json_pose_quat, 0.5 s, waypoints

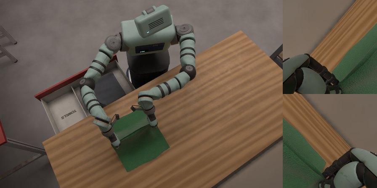R 714 -272 307, 0 0 -100, 94 34 0, 2, tips 13 28 105, 18 43 106, 3 42 105. L 640 -68 307, 0 0 -100, -94 -34 0, 1, tips 14 -27 105, 18 -41 105, 3 -39 104. Base. Camera 920 -131 1424, -40 3 -92, 14 99 -3
{"right": {"position": [0.714, -0.272, 0.307], "rotation": [0.001, -0.575, -0.818, 0.000], "gripper": 0.002, "thumb": [0.013, 0.028, 0.105], "index": [0.018, 0.043, 0.106], "middle": [0.003, 0.042, 0.105]}, "left": {"position": [0.640, -0.068, 0.307], "rotation": [0.000, -0.819, 0.574, -0.003], "gripper": 0.001, "thumb": [0.014, -0.027, 0.105], "index": [0.018, -0.041, 0.105], "middle": [0.003, -0.039, 0.104]}, "base": [0.000, 0.000, 0.000]}

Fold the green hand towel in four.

{"right": {"position": [0.712, -0.270, 0.369], "rotation": [-0.001, -0.577, -0.817, 0.001], "gripper": 0.000, "thumb": [0.018, 0.066, 0.084], "index": [0.015, 0.017, 0.091], "middle": [0.004, 0.030, 0.098]}, "left": {"position": [0.639, -0.065, 0.369], "rotation": [0.000, -0.816, 0.578, -0.001], "gripper": 0.000, "thumb": [0.018, -0.066, 0.083], "index": [0.015, -0.017, 0.090], "middle": [0.004, -0.028, 0.098]}}
